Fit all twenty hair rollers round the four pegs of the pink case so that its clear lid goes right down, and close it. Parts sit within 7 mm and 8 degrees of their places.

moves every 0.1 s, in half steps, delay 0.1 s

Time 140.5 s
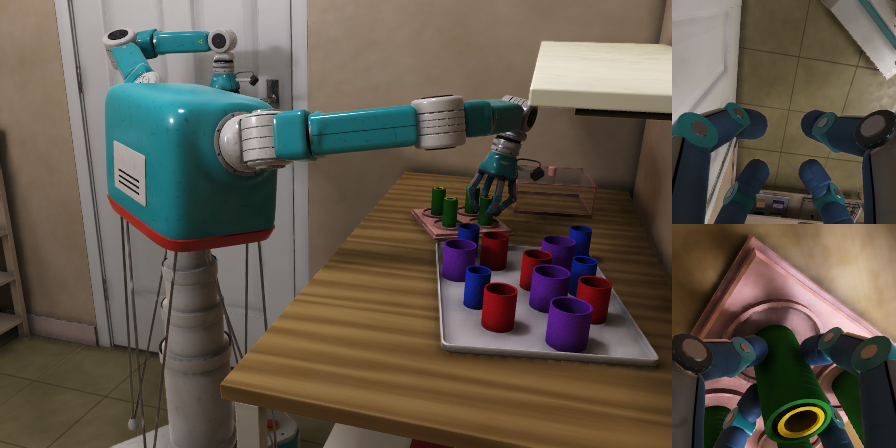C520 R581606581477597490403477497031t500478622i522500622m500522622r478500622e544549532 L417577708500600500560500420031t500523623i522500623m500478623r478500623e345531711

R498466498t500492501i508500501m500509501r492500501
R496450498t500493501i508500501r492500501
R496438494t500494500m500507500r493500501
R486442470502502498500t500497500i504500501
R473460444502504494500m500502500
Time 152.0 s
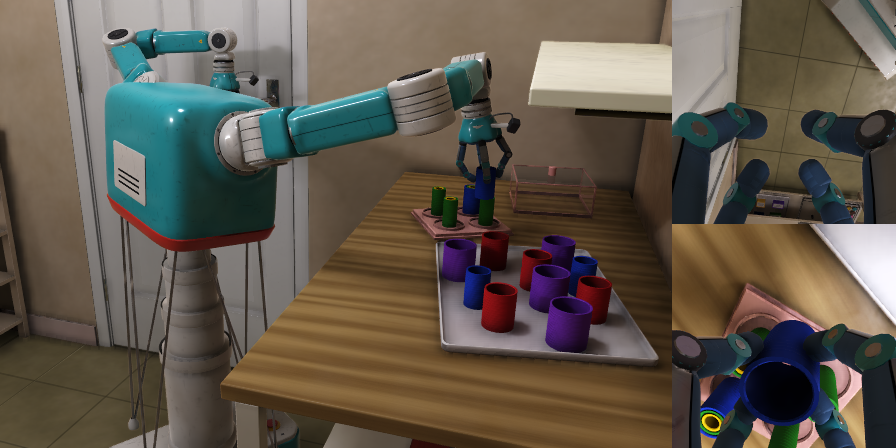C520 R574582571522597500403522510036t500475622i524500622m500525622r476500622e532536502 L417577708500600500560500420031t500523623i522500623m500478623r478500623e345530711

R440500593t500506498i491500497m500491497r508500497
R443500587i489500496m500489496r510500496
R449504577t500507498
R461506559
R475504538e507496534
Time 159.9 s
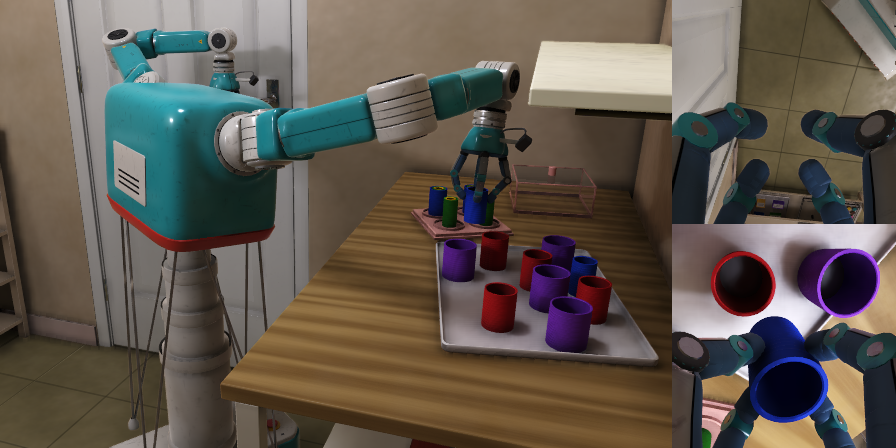C520 R566584537489597481402492518035t500476622i525500622m500524622r476500622e525537492 L417577708500600500560500420031t500523623i522500623m500478623r478500623e345531711

R536496605e555506591
R538498603
R538498603
R534498597502500498500
R529496588e521500592
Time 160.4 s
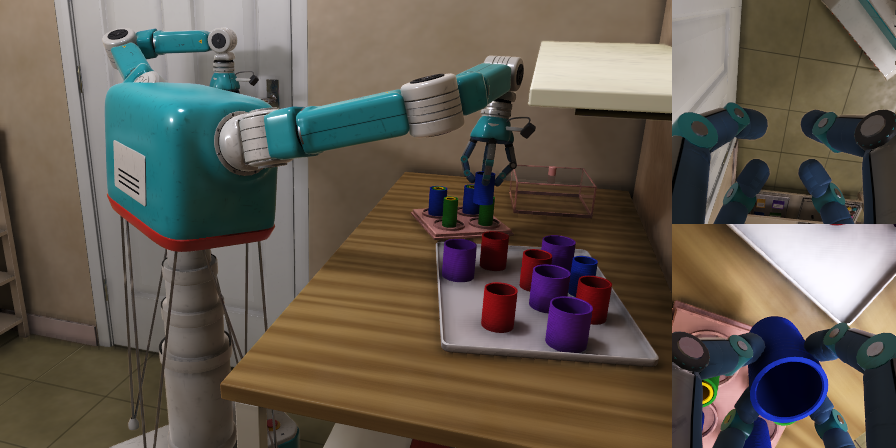C520 R576584566489598481402492518035t500476622i525500622m500524622r476500622e540539517 L417577708500600500560500420031t500523623i522500623m500478623r478500623e345530711

R521496564e509490570
R513496540e503492544
R506496518
hold
hold
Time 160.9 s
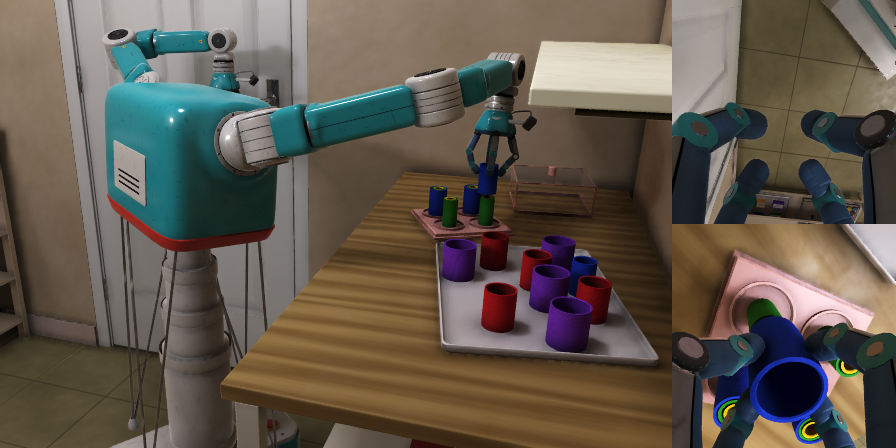C520 R581584582490598482402493517035t500476622i525500622m500524622r476500622e542538534 L417577708500600500560500420031t500523623i522500623m500478623r478500623e345530711

hold
R498506496504500498500
R500514494506500498500
R500520494
R500528498
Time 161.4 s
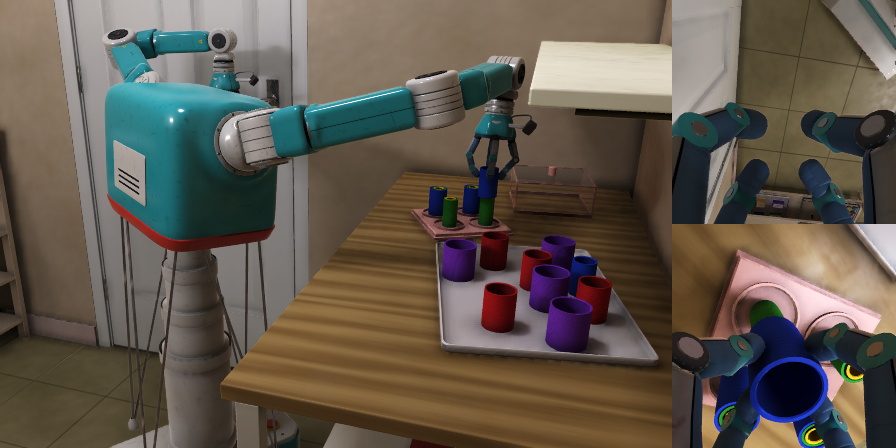C520 R581586581491598484402493517035t500476622i525500622m500524622r476500622e542539532 L417577708500600500560500420031t500523623i522500623m500478623r478500623e345530711

R498550500
R500566500
R500558500
R498540500
R498518500
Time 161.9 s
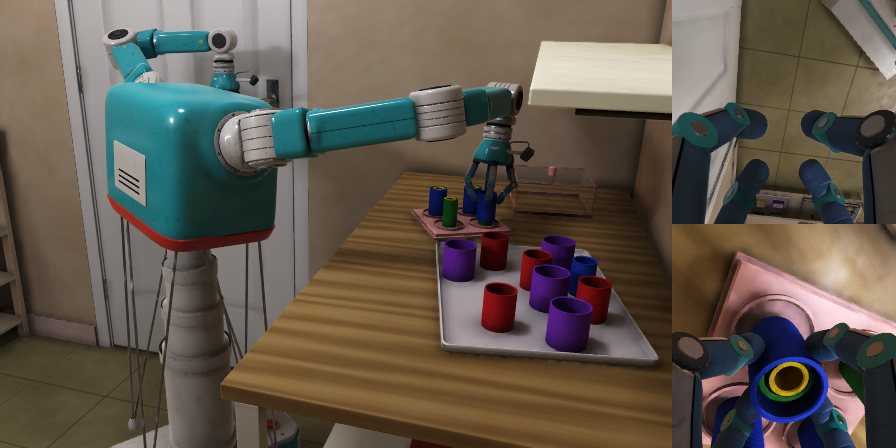C520 R581600582490598484402493517035t500476622i525500622m500524622r476500622e543544531 L417577708500600500560500420031t500523623i522500623m500478623r478500623e345530711

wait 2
Rt500506498i493500498m500491497r509500497
R498496498t500502499i497500499m500497499r503500499
R498492498t500499500i501500500m500501500r499500500
R500488500t500498500i502500500m500502500r498500500
R500478500t500497500i503500500m500503500r497500500
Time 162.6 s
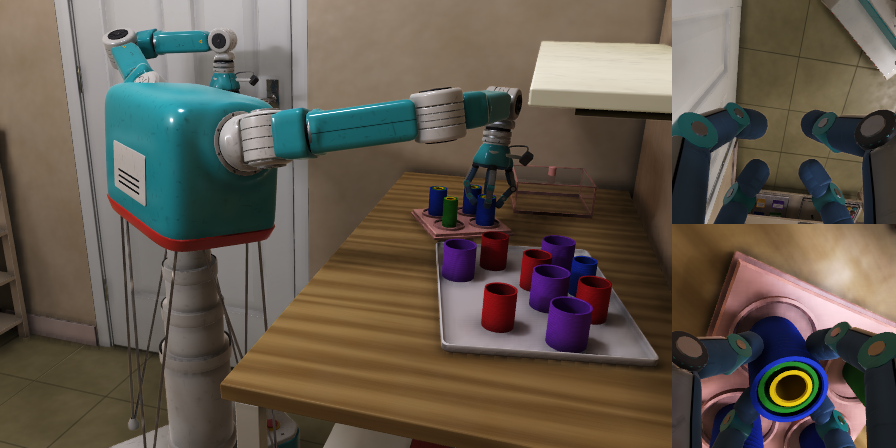C520 R581602581490598484402493517037t500475623i526500622m500525622r475500623e544545530 L417577708500600500560500420031t500523623i522500623m500478623r478500623e345530711

R498468498t500496500i504500500m500504500r496500500
R502458486t500495500m500505500r495500500
R508456470i503500500
R515470442502496498500r497500500
R521488416504492496500i502500501
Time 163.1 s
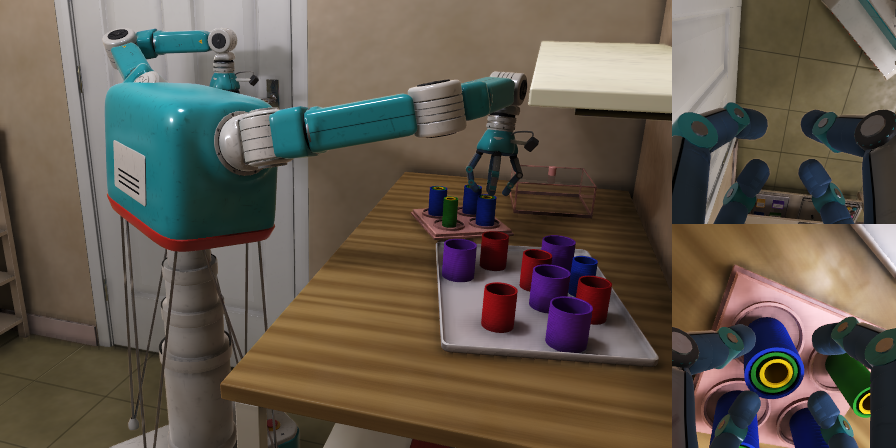C520 R582593579491598484402493517048t500469623i530500622m500530623r470500623e543542529 L417577708500600500560500420031t500523623i522500623m500478623r478500623e345530711

R524500400504490494500m500501501
R524504394504488494500t500499501
R526504396504486494500
R526504396504484494500
R526504396504484494500
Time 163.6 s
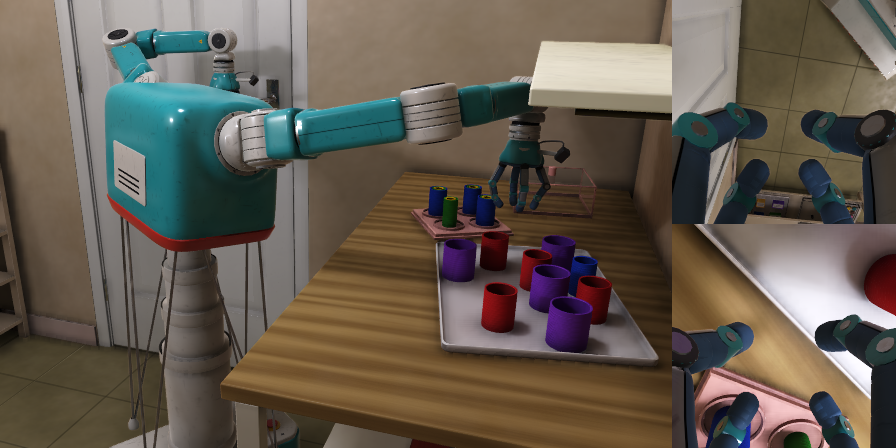C520 R589593553497599487400498507051t500468623i532500623m500532623r468500623e538541510 L417577708500600500560500420031t500523623i522500623m500478623r478500623e345530711

R526504396504486492500
R528506396504486492500
R526506396504486494500
R526504396506486494500
R526504398506484492500
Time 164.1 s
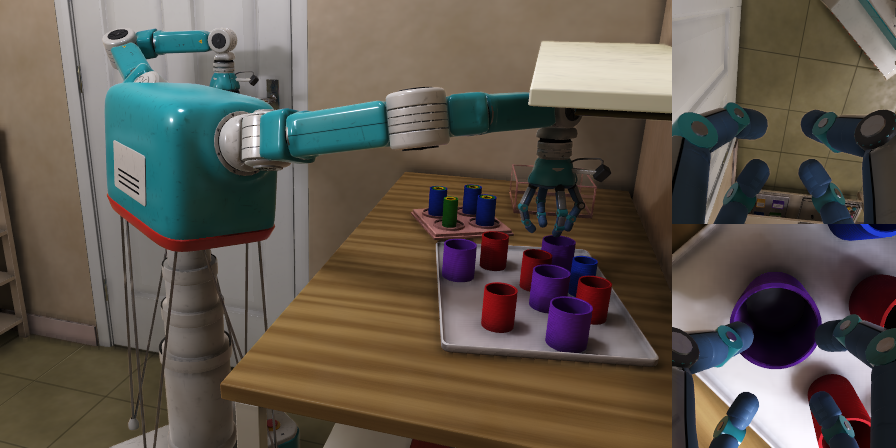C520 R599595522505600492400504492051t500468624i532500623m500532624r468500623e530541496 L417577708500600500560500420031t500523623i522500623m500478623r478500623e345530711

R524504404504484492500
R521502416504486494500
R517500440504488494500
R511500458502490496500
R504498480
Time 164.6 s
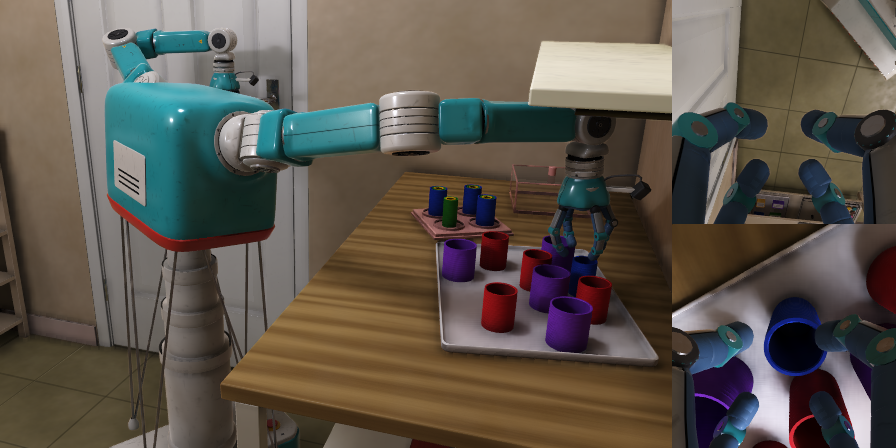C520 R605597501511599497403510480051t500468624i532500623m500532624r468500623e527542491 L417577708500600500560500420031t500523623i522500623m500478623r478500623e345530711

R500498494
R500498500500500498500
hold
hold
R498528500t500505500i495500500m500495500r503500501
